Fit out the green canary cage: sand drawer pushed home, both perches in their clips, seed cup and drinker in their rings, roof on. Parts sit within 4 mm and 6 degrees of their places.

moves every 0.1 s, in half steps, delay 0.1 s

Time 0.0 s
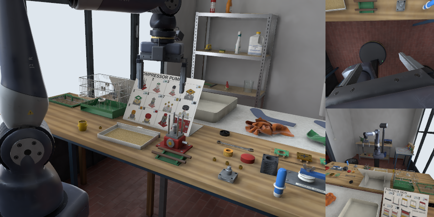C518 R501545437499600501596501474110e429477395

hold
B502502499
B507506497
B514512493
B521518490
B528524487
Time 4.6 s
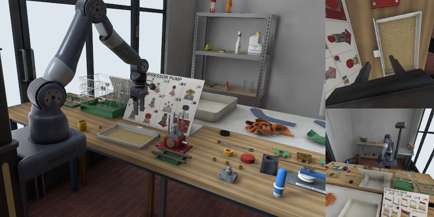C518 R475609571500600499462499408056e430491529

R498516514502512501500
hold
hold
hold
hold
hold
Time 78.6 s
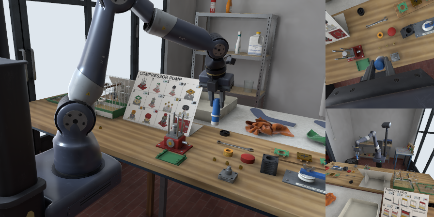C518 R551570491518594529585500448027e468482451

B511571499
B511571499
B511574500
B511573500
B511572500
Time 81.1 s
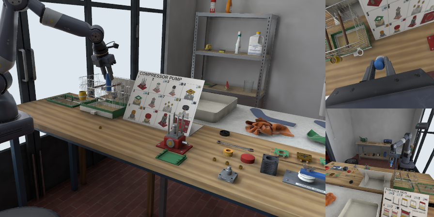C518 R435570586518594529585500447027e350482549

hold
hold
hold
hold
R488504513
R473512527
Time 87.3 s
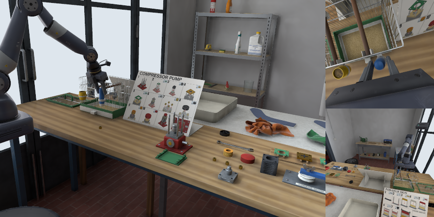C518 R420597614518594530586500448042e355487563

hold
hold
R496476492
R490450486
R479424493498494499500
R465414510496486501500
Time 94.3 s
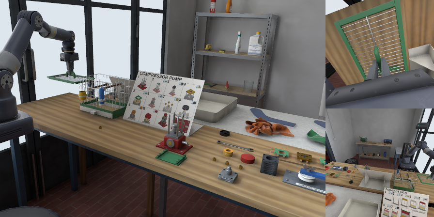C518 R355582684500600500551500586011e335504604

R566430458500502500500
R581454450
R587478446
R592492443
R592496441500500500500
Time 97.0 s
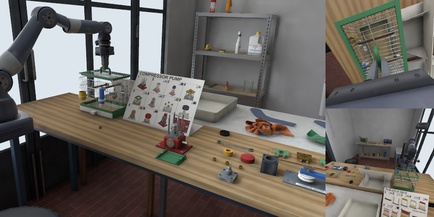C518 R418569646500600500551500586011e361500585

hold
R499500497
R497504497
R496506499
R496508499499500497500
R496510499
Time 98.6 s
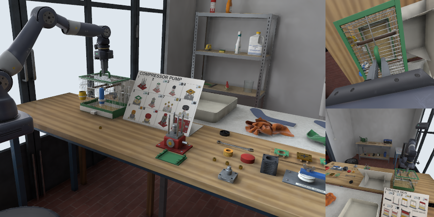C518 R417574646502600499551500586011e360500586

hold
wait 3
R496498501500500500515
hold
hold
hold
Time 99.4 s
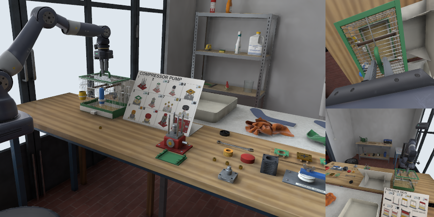C518 R417574647502600499551500586025e360500586

hold
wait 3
R499476497
R497450495
R488432479
R477426459
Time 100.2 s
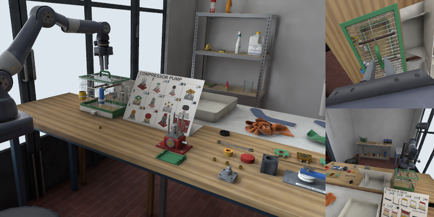C518 R416567646502600499551500586026e359499585

R464434436
R455450423
R453460418
R455462423
R466470441
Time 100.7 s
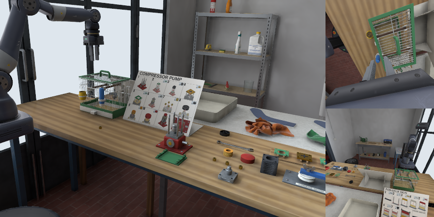C518 R406553628502600499551500586026e348486570

R477480459499500502500
R488490479
R496496492
hold
hold
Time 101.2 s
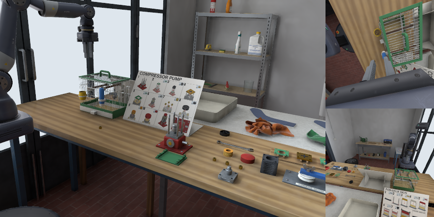C518 R402549620501600499551500586026e341482562

hold
hold
hold
hold
hold
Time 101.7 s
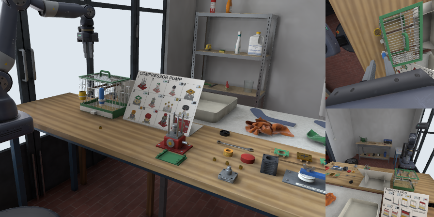C518 R402549620501600499551500586026e341482563

hold
hold
hold
hold
hold
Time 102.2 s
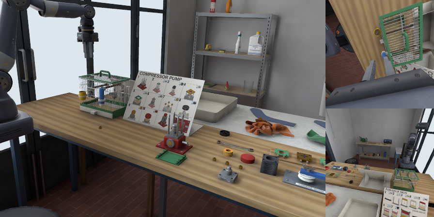C518 R402549620501600499551500586026e341482563

done
